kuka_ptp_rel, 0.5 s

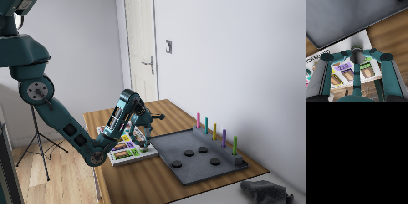R joints -8 22 124 19 -108 164, 470 90 62, 0 0 -100, -81 -59 0, 35, tips 0 -25 152, 23 13 152, -23 13 152. Torso joints 565. Base. Camera 170 -941 618, 31 89 -32, 94 -34 -6

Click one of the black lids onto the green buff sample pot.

PTP_REL {A1 -0.25, A2 -1.24, A3 -0.37, A4 -0.33, A5 1.57, A6 -0.40}
GRIP(19.8)
SET_thumb({thumb_x 0.0, thumb_y 6.5, thumb_z -4.8})
SET_index({index_x -8.3, index_y -2.7, index_z -7.7})
SET_middle({middle_x 7.8, middle_y -4.5, middle_z -7.7})
